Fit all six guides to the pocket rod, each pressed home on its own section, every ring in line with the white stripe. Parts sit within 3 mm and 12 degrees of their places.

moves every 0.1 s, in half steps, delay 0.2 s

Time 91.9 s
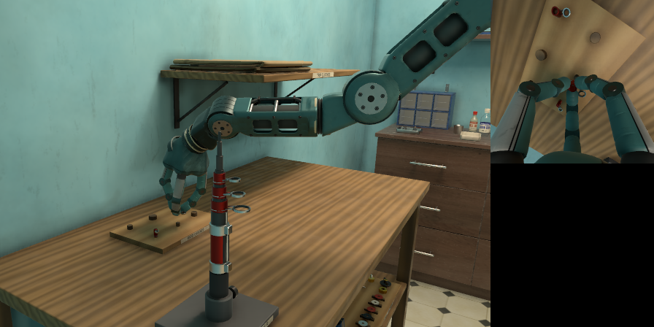C514 R465578466479597513582524448008t500488652i511506652m489506652e555514436

R501492492
R502482482499500502500
R504468463499498504500
R507456449498496506500
R511442438496496505500
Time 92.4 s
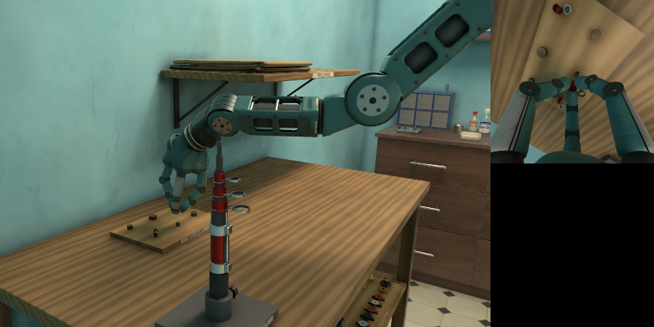C514 R465575463478597513581525448008t500488652i511506652m489506652e557516434

R513432431496496505500
R515428427496494505500
R517428427494494504500
R517428427495494502500
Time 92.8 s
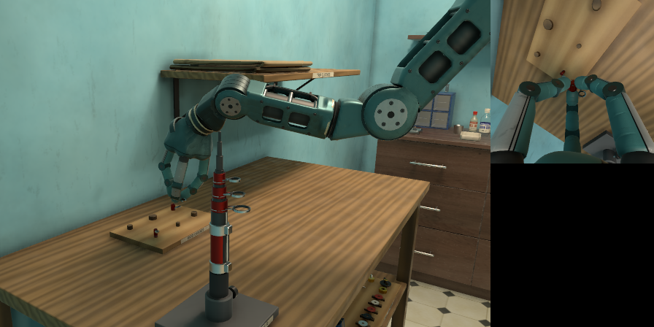C514 R467562450474596510582528450008t500488652i511506652m489506652e563521428

R519428426496494501500
R521428427496494501500
R520428429496494499500
R520428429497494497500
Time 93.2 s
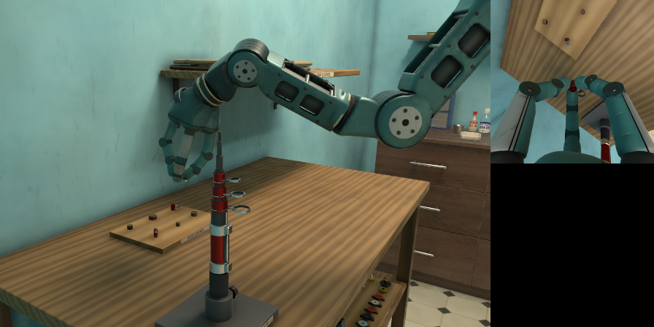C514 R471547434471596506584528453008t500488652i511506652m489506652e564522423

R521430427498494495500
R523430428498494493500
R526432426498496493500
R529436423499496491500
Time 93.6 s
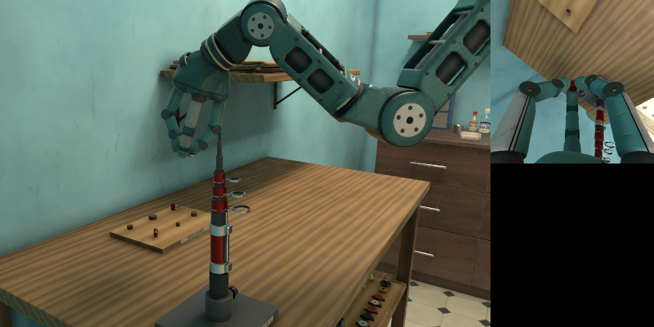C514 R476532418473596503586526456008t500488652i511506652m489506652e559518416

R532442420499494489500
R535452417501492485500
R538464414503492486500
R536478419505494487500
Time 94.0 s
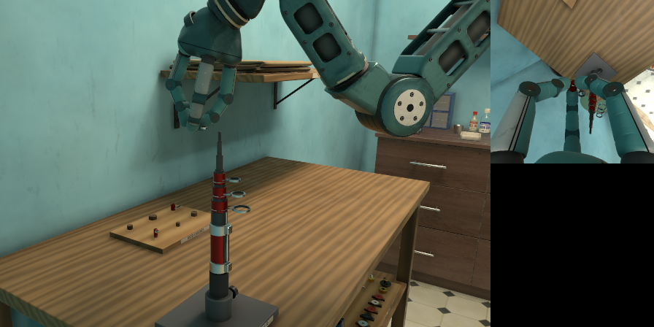C514 R483519402479598501589520459008t500488652i511506652m489506652e554512406

R532488433504494489500
R523496451503496491500
R515500469
R507500486499498497500
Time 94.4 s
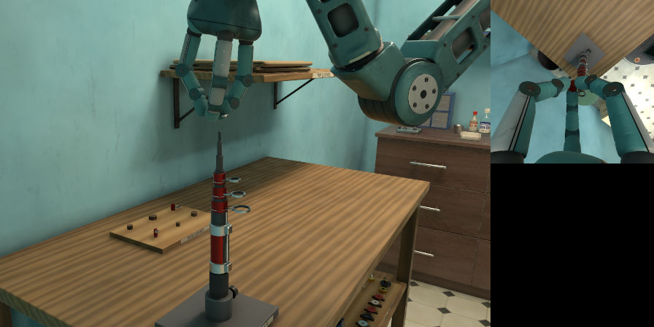C514 R490515386488599504592513464008t500488652i511506652m489506652e554508396

hold
hold
hold
R500512500
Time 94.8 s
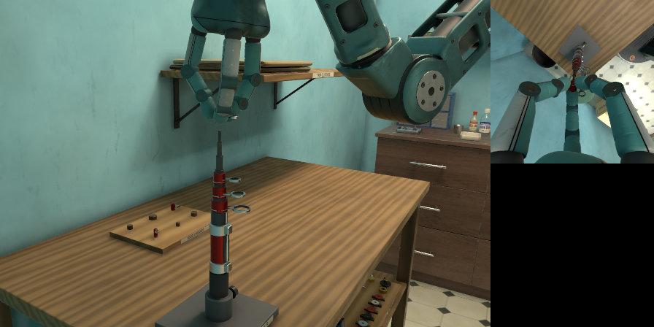C514 R492515383489599503593511465008t500488652i511506652m489506652e554508395

R500526500500502500500
R499538502
R499544502
R499538502
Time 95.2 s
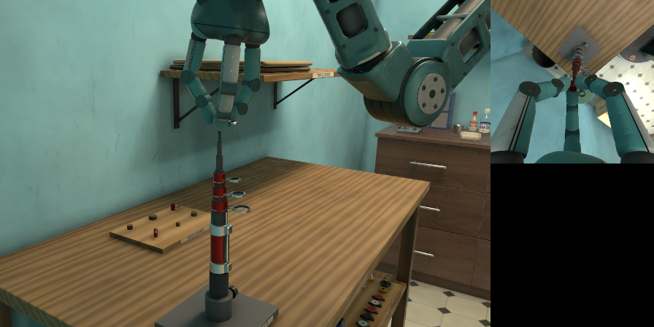C514 R492518383490599503593511464008t500488652i511506652m489506652e556510396

R500528500
R500520500
R500516500i488494493m512494493
R500508500
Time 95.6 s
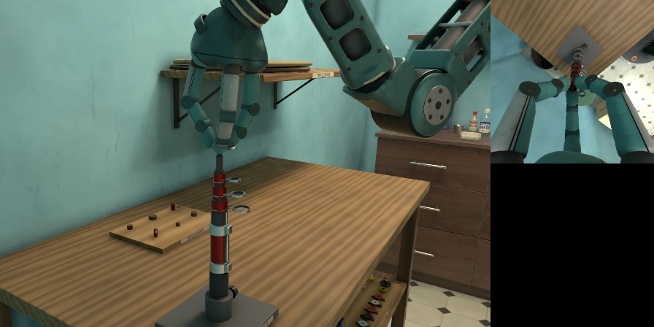C514 R492526383490599503593511464008t500488652i511506652m489506652e559513398

hold
R500500500
hold
Rt500511494i483491489m517492489
R500506500t500524485i469483474m531483474
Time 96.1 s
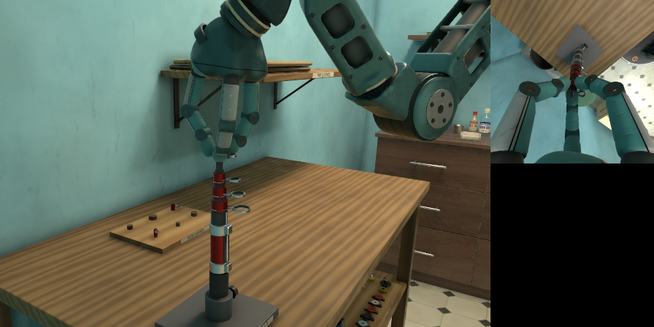C514 R491527383489599503593511464008t500488652i511506652m489506652e559514398

R500512500t500535472i457476453m542476453
R500514500t500537470i456476449m543476450
R500512500i457476449m543476450
R500516500i457476449m543476450
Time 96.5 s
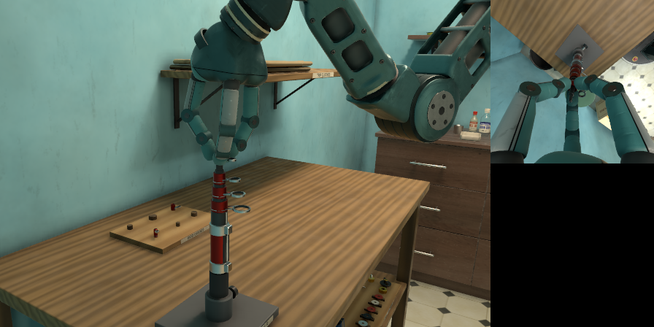C514 R491529383490599504593511464006t500490651i510506651m490506651e560514398

R500520500m543476450
R500526500i457476450
R500536500
R500542500t500536469i457475451m542475451
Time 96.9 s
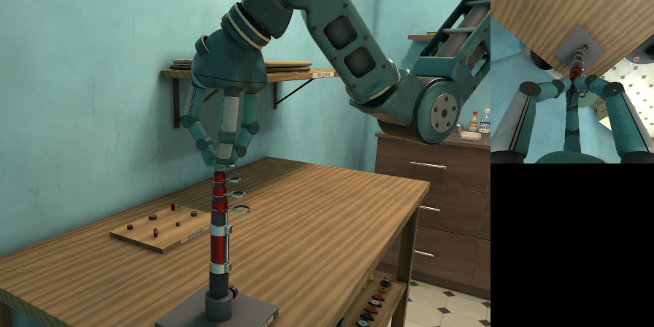C514 R491531383488599503593512464005t500490650i510506650m490506650e561515399

R500546500
hold
R500544500
Rt500536470i458475453m542476453
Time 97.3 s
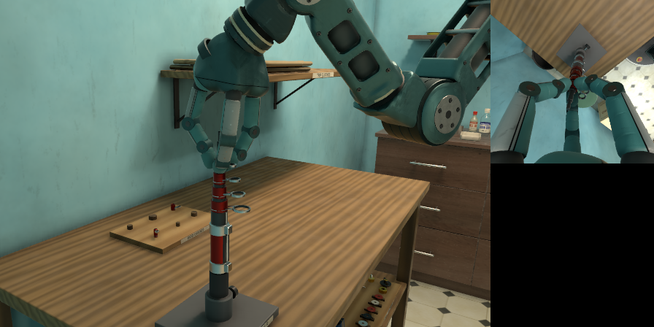C514 R491532383487599503592513464005t500490650i510506650m491505649e562516399

hold
R500540500
R500528500
R500514500
R500504500
R500498500
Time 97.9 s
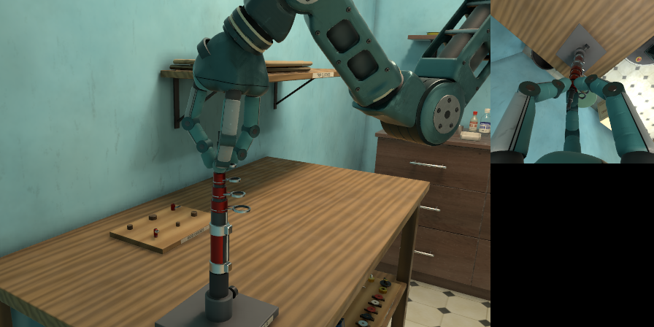C514 R491531383488599503593512464005t500490650i510506650m491505650e561516399

R500496500
hold
hold
Rt500521487i474485480m526485480
Rt500499500i499500500m501500500
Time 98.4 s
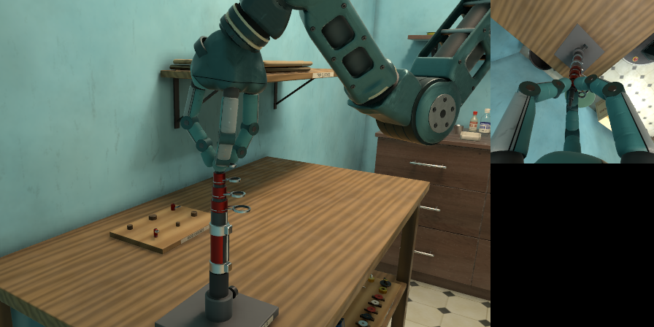C514 R491531383490599503593511464005t500490650i510506650m490506650e561515398

R500500500i501500500m499500500
Rt500499500
Rt500499499i500500499m499500499
hold
hold
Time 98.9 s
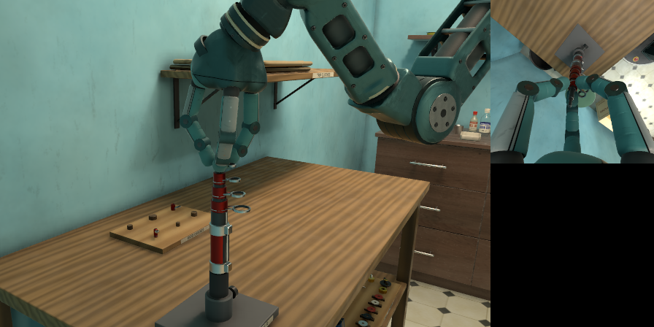C514 R491531383489599503593511464012t500486650i513507651m488507650e561515398

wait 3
R500498500
R500490500
R500476500
R500460500
R500448500
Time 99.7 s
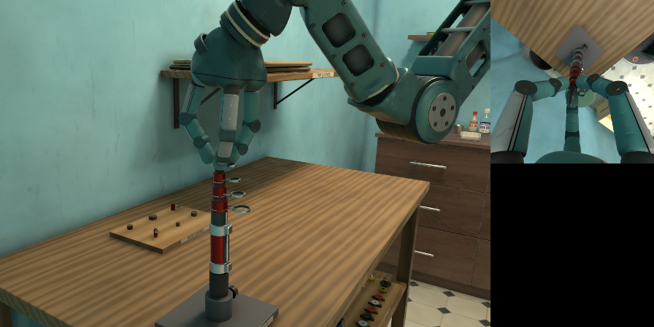C514 R491528383490599504593511464012t500486650i513507651m488507650e560514398

R499442502t500498501i502501501m498501501
R497446509499500502500t500497502m497502502
R491456526497502508500t500496502i503502502
R481476548496506511500m498501501
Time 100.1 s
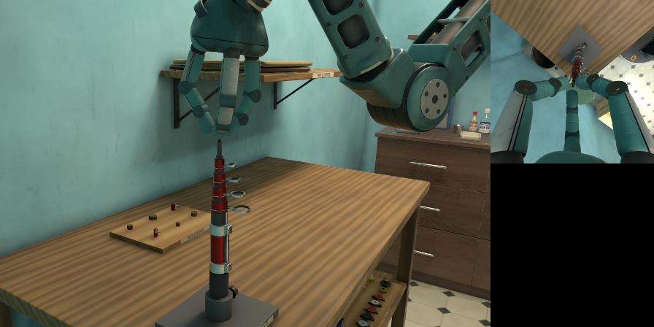C514 R491517384489599503593512464015t500485651i514508651m486508651e555509396

R473496571495508513500
R471516585497506514500
R472532592497506514500
R474542593497506514500
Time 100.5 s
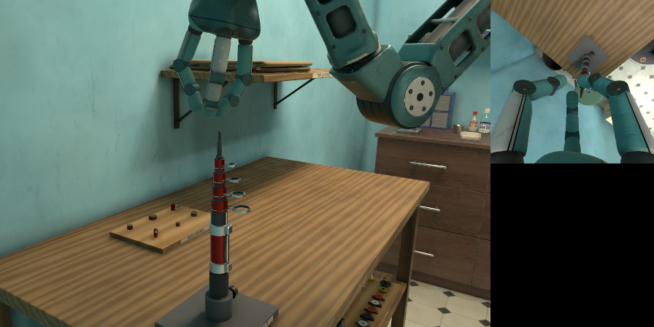C514 R486515397480598501590519460019t500482652i515509653m485509652e554512404

R479546590499508515500
R482548589500508513500
R482550589500508513500
R483548585501506511500
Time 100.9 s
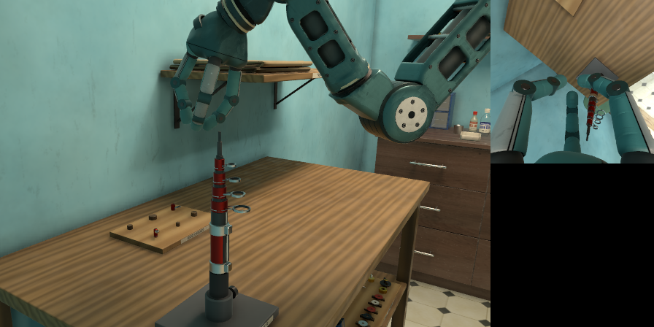C514 R481524416471596501585527455019t500482652i515509653m485509652e560519416

R487542574501506509500
R490532558501504509500
R493522538
R497514520501502503500
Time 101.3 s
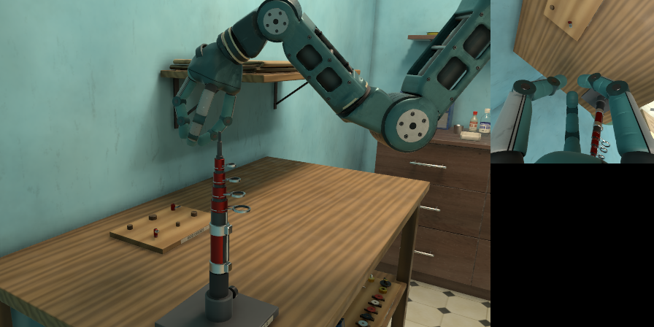C514 R478533432464593503581533452019t500482652i516509653m485509652e566524423

R499504508
hold
hold
R500500500
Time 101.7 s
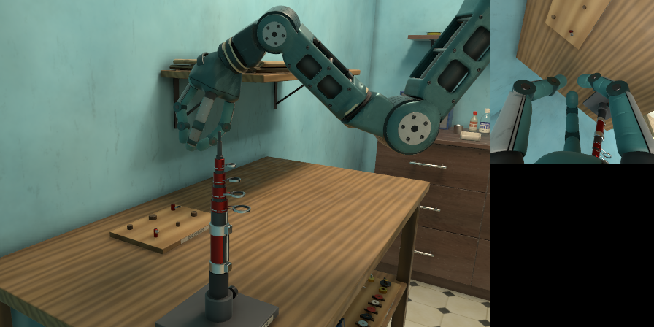C514 R477535435463593503580534451019t500482652i516509653m485509652e567524424

R500504500
R500514500e502514501
R500528500e500530500
R500542500e502542501
R500552500e504546499
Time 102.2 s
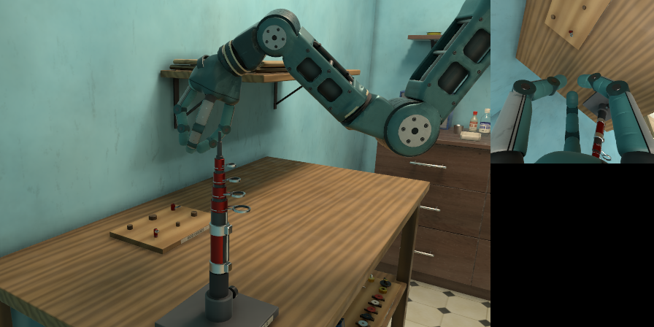C514 R477538435463593503580534451019t500482652i516509653m485509652e567527424

R500554500e506546500
R500544500e502544501
R500540500e500542500
R500540500e500542500
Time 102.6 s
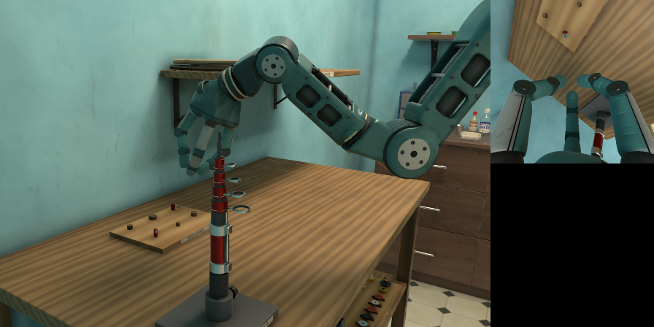C514 R477549435463593503580534451019t500482652i516509653m485509652e568537424

R500544500e502542501
R500540500e500542500
R500542500e500542500
R500538500e500542500
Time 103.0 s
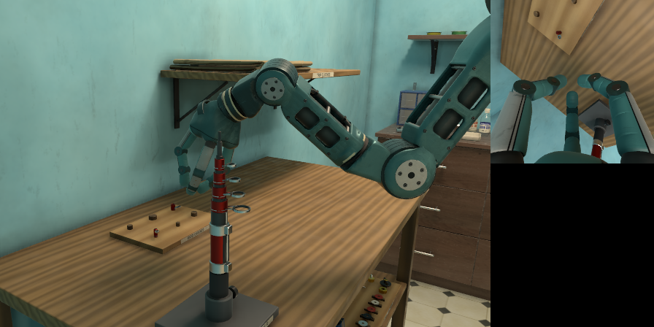C514 R477558435463593503580534451019t500482652i516509653m485509652e568546424

R500534500e497540501
R500522500e494532500
hold
hold
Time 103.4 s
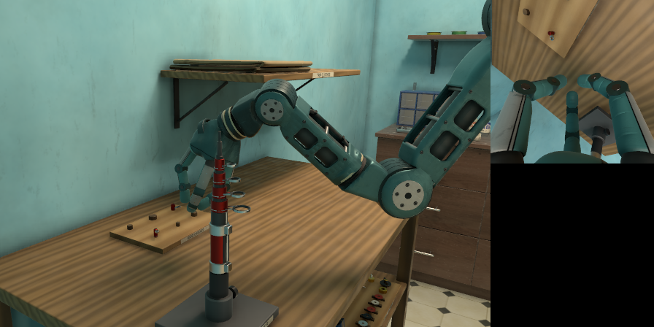C514 R477565435463593503580534451019t500482652i516509653m485509652e567554424

hold
hold
hold
R496500511
R491496525501502498500
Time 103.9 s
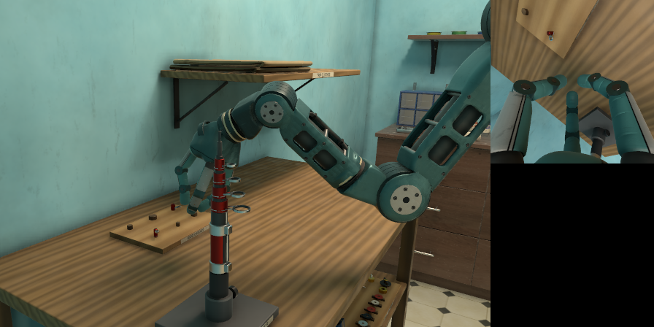C514 R477565435463593503580534451019t500482652i516509653m485509652e567554424

R484494545503502497500
R478494562503504497500
R474496582504504495500
R472498594506504496500
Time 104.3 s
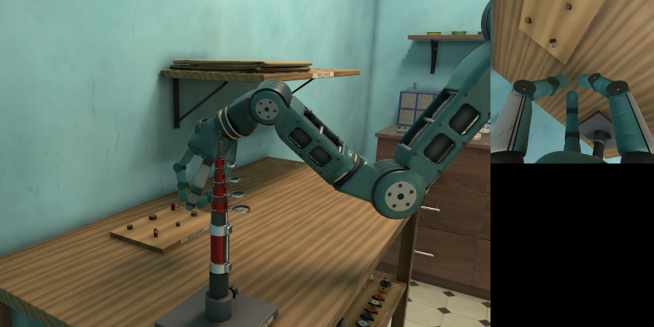C514 R475564442465593505580533451019t500482652i516509653m485509652e564552428

R470500600506506494500
R472502600506506494500
R472506600506506494500
R475514597505504493500
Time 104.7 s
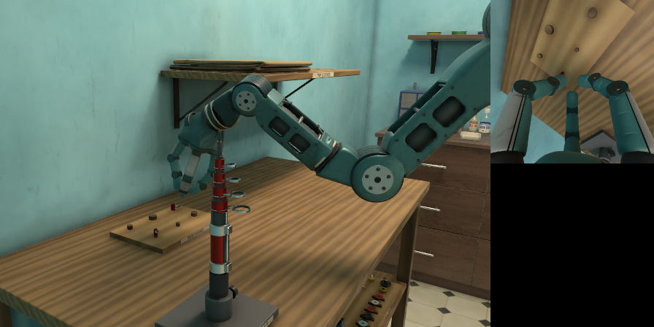C514 R469564462469595510580531449019t500482652i516509653m485509652e557545437

R479520584505504493500
R484524571505502493500
R489522549
R493514532503502499500
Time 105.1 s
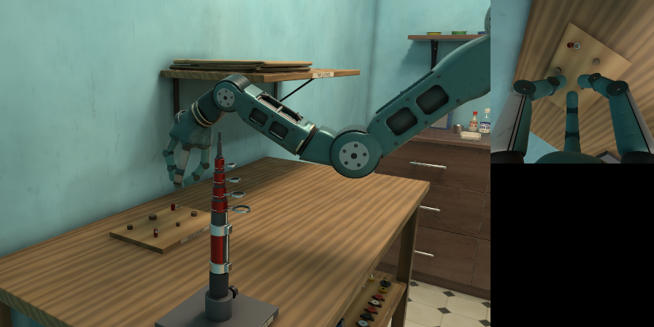C514 R464567481475596514580528447019t500482652i516509653m485509652e551538445

R497508514
hold
hold
hold
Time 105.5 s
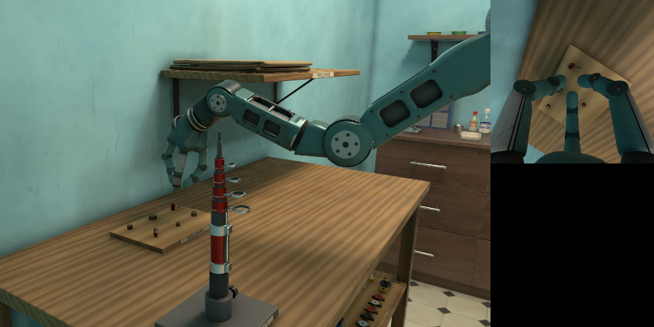C514 R463570487477596515580528447019t500482652i516509653m485509652e550536447

R495506502
R489514509
R480526516500498500500
R474534519
R480542516
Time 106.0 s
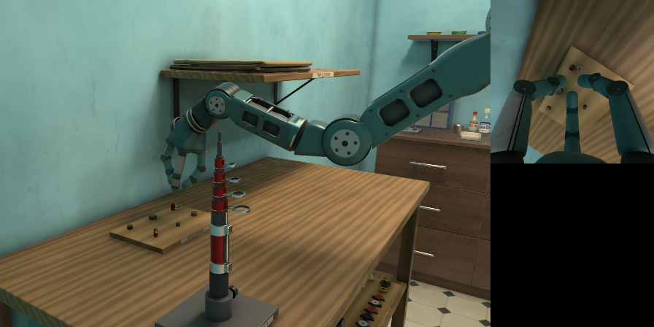C514 R461572488476596515580528447019t500482652i516509653m485509652e549534448

R486544510
R494538504
R497528501
R500522500
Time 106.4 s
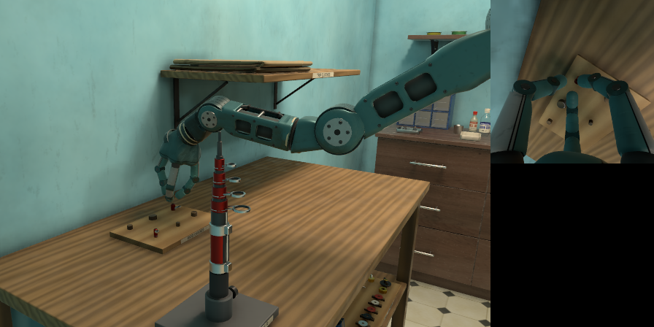C514 R457581491477596515581528448019t500482652i516509653m485509652e546530450

R501516498
R503510497
R505504493
R505502491
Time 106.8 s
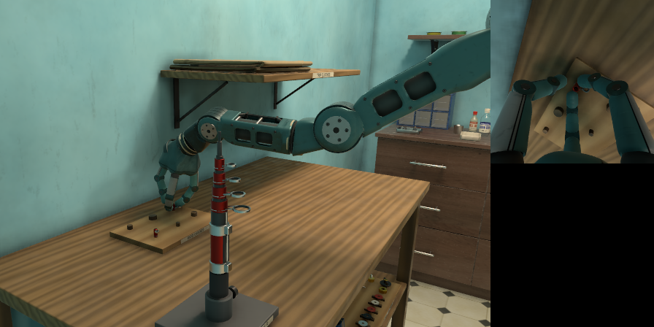C514 R457585491476596515580528448019t500482652i515509652m485509652e547530450

R505502491i501501500
R503502497
R502502505t500502500i498499500m502499500
Rt500505500i497498500m503498500
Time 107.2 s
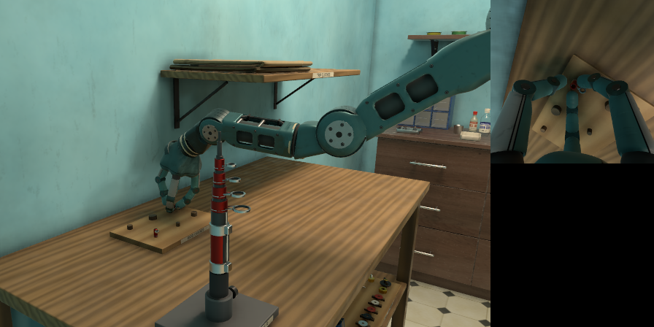C514 R458585490476596515581528448019t500482652i515509652m485509652e548532449

R501504504
Rt500505500i497498500m503498500
Rt500505500i497498501m503498501
Rt500503500i497498501m503498501
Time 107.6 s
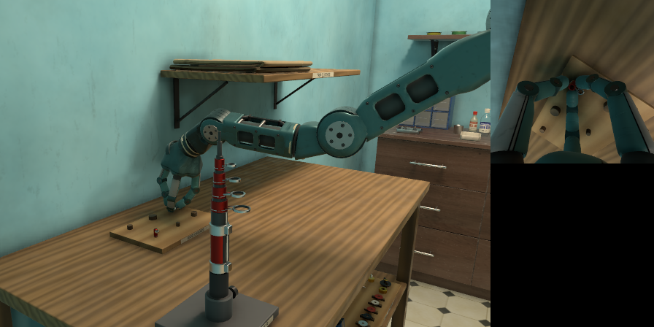C514 R458585491476596515581528448011t500487652i512507652m488507652e548532449

Rt500501499i499500499m501500499
Rt500505497i495497496m505497496
R500504500t500509496i490494494m510495494
R500496500t500510495i489493493m511494493
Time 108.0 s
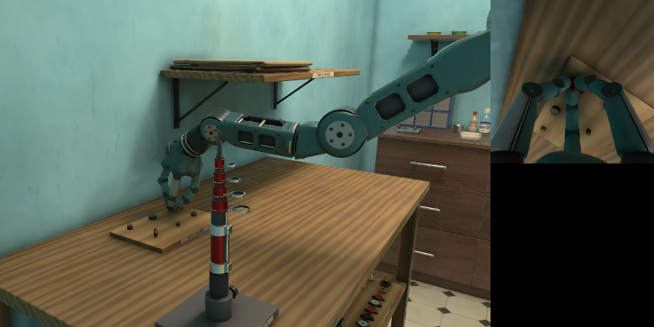C514 R458585491476596515580528448008t500488653i511506652m489506652e548532449

R500488500m511494494
R500478500
R500470500t500508496
R500470500
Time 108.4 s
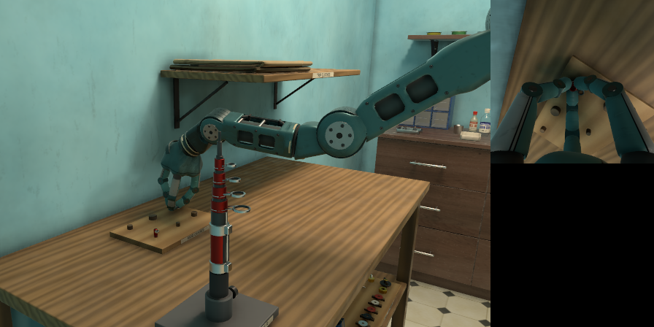C514 R458584491476596515581528448006t500490652i510506651m490506651e548532449

R498474499
R498484499
hold
hold
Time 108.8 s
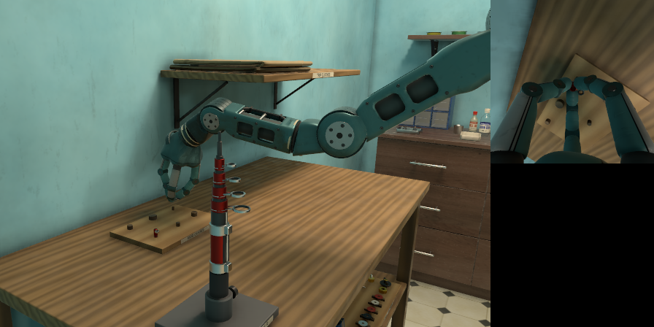C514 R458578491476596515580528448006t500490652i510506651m490506651e548532449

R504494489
R507488475499500502500
R512480453497500503500
R517470434495498507500
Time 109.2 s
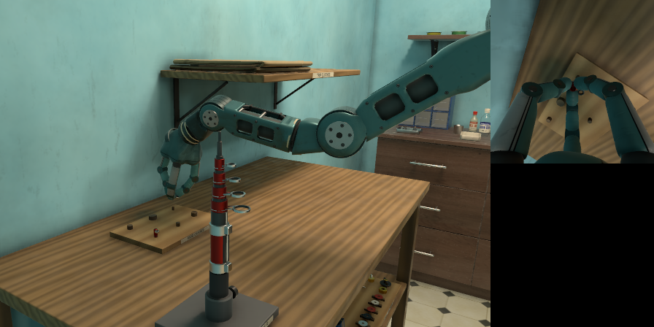C514 R459577489476596515580528448006t500490652i510506651m490506651e549534448

R522460417495498509500
R527454410495498509500
R529454404495498507500
R530460400494498506500
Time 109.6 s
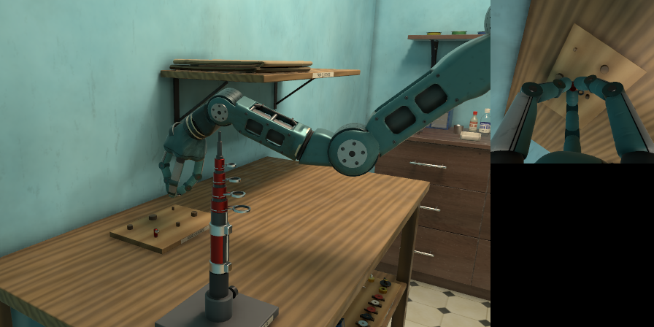C514 R462570474471595512579531448006t500490652i510506651m490506651e554543440

R533468399494498506500
R535476400494496506500
R533482410494496504500
R529484423493498502500
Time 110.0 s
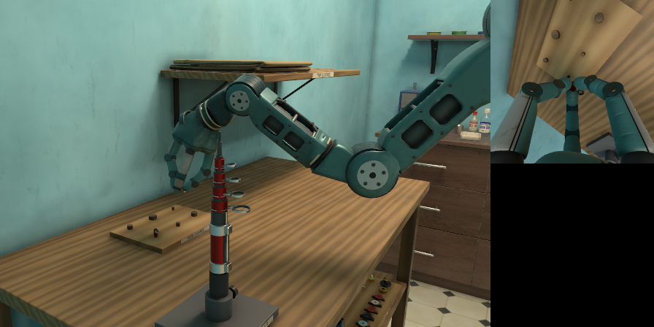C514 R469562453465593508578534448006t500490652i510506651m490506651e560549431

R520488443496498501500
R513494462497498501500i488494494m511495494
R507498481i488494494m511495494
R502500494498500499500i488494494m511495494
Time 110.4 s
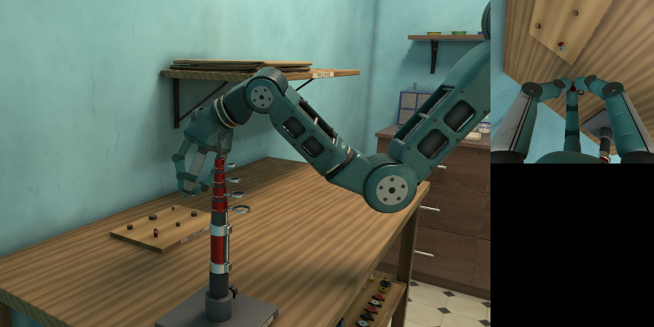C514 R474559438463593504578534448006t500490652i510506651m490506651e563551425

Ri488494493m511495494
Ri488494493m511495494
R500498500i488494493m511495494
R500490500i488494493m511495494e500492500
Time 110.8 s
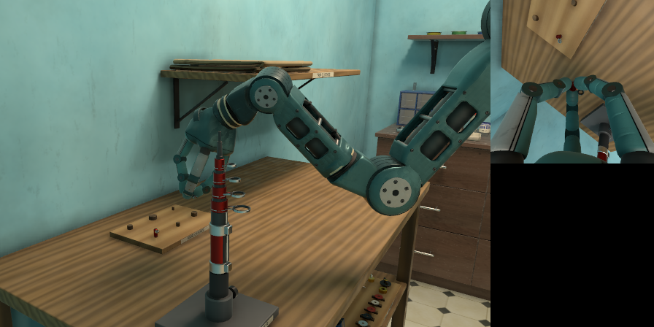C514 R475559437463593503579533448006t500490652i510506652m490506651e563551425

R500476500i488494493m511495494e500478500
R500462500i488494493m511495494e500464500
R500450500i488494493m511496494e498456499
R500448500i488494493m511496494e496454501
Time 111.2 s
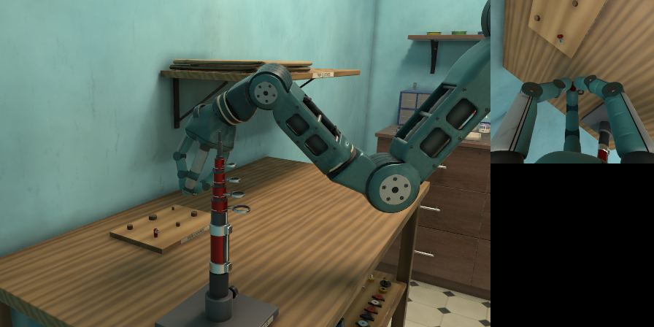C514 R475555437463593503579533448006t500490652i510506652m490506651e563547425

R500454500i488494493m511496494e498458499
R500460500i488495493m512496494e502460501
R499458502i488495493m512496494e500458500
R501458503i488495493m512496494e502458501
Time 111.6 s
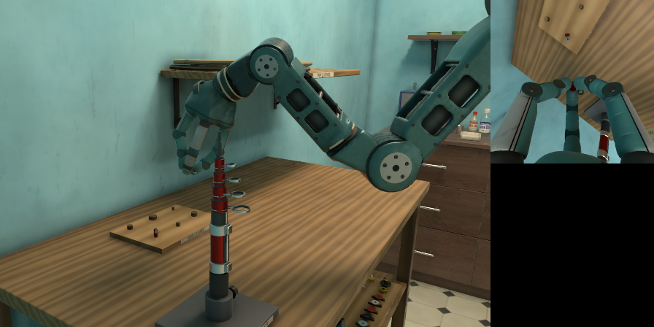C514 R475545437463593503579533448006t500490652i510506652m490506651e562538425

R502456501i488495493m512496494e502458501
R500462500i488495493m512496494e504460499
R498474499i488495493m512496494e507466498
R500492500i488495493m512496494
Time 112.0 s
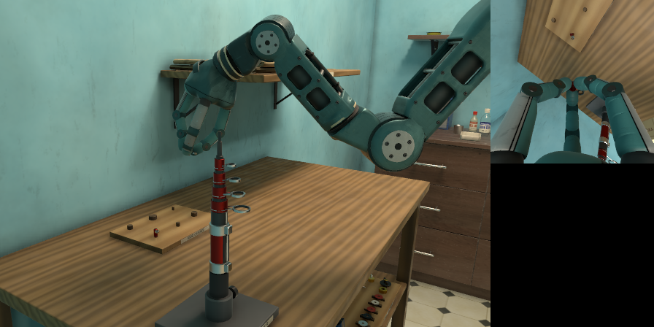C514 R475536437462593503579534448005t500490652i510506651m490506651e562528425

Ri488495493m512496494
Ri488495493m512496494
Ri488495493m512496494
Rt500507496i488495493m512496494
